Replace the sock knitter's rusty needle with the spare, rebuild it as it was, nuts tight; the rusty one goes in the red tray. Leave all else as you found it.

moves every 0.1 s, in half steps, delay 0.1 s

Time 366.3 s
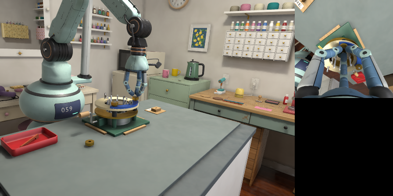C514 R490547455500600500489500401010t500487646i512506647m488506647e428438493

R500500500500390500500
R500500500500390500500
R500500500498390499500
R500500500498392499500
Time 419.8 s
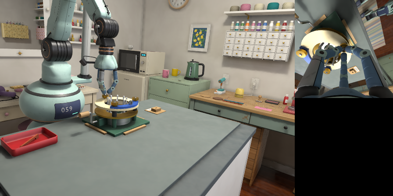C514 R458549463500600500520500598010t500487646i511506647m489507647e409426502

hold
R500502500
R500510500
R500518500500508500500
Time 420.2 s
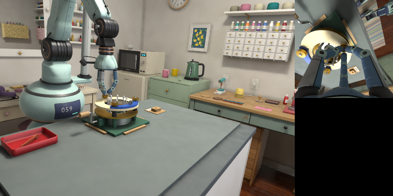C514 R458549463500600500520500598010t500487646i511506647m489507647e409427502

R500514500500546500500
R498508499500586500500
R498508499500608500500i500501500
R500508500500614500500i500502500
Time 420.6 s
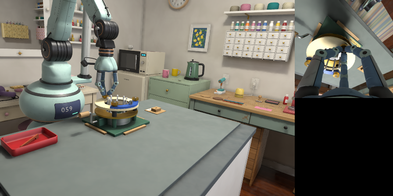C514 R458551463500600500559500581009t500487647i511505646m489507646e410427501

R500508500502610501500m499499500
R500506500503612499500
R500506500501614498500i500503501
R500506500500614500500m498499501
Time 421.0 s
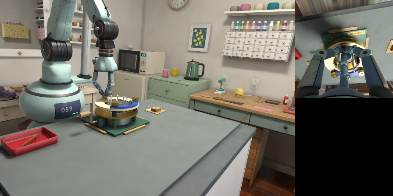C514 R458551463501600500599499512009t500487647i511505646m489507646e410427501

R500506500502610501500
R500506500502612501500i500503502
R499506502502614501500i501504502
R499506502501610498500
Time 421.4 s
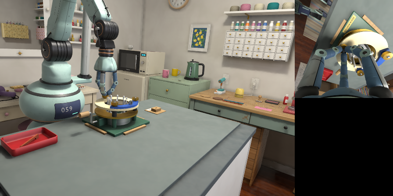C514 R458551463500600500576500435009t500486647i510505646m489507646e410427501

R500506500501612498500
R500506500502610501500
R500506500502612501500m498499502
R500506500500612500500i502504502
